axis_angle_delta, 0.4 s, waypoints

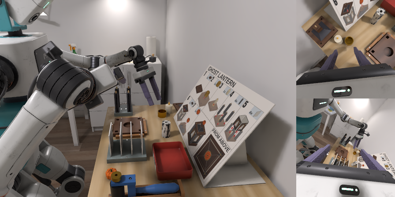R 338 -244 267, 18 90 -40, 91 0 41, 128. L 592 89 66, 31 -30 -90, -70 -72 0, 68. Camera 353 -786 469, 21 89 -40, 97 -23 0

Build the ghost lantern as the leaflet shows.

right position: 0.0 0.0 0.0
left position: 1.1 -2.8 1.4; rotation: 0.01 -0.01 1.00 24.9
